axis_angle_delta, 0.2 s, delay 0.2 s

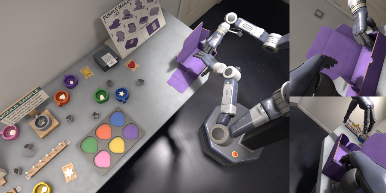R 495 -99 23, 2 20 -98, 8 98 20, 28, tips 15 25 124, 21 68 125, 4 68 125, -12 69 122, -27 70 109. L 487 93 131, 46 10 -88, -73 61 -31, 96, tips 15 12 123, 21 -106 124, 4 -106 125, -12 -107 122, -28 -104 103. Base. Camera 360 817 1183, 23 -33 -92, -81 -59 1

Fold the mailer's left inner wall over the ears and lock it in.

right position: -0.5 -0.1 0.0; rotation: 0.04 0.04 1.00 0.9; gripper: 2.8; thumb: 0.0 0.0 0.0; index: 0.0 0.0 0.0; middle: 0.0 0.0 0.0; ring: 0.0 0.1 0.0; little: 0.0 0.0 0.0
left position: -0.8 -0.1 0.0; rotation: 0.07 0.06 1.00 0.7; thumb: 0.0 0.0 0.0; index: 0.0 0.0 0.0; middle: 0.0 0.0 0.0; ring: 0.0 0.0 0.0; little: 0.0 -0.1 0.0
base: 0.4 0.4 -0.6
